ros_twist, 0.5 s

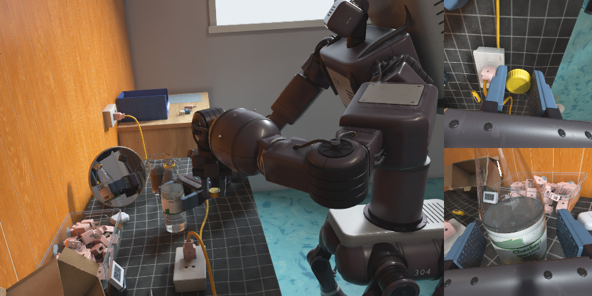R 746 121 98, 77 64 -1, 64 -77 0, 94. L 632 237 173, 1 0 -100, -99 13 -1, 30. Camera 644 1093 624, -4 -93 -37, -100 6 -5

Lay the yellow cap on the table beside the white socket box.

right_twist: {linear: {x: -0.099, y: -0.082, z: 0.023}, angular: {x: 0.00, y: 0.00, z: 0.00}}
right_gripper: {position: 0.094}
left_twist: {linear: {x: -0.016, y: 0.019, z: -0.221}, angular: {x: 0.00, y: 0.00, z: 0.00}}
left_gripper: {position: 0.000}
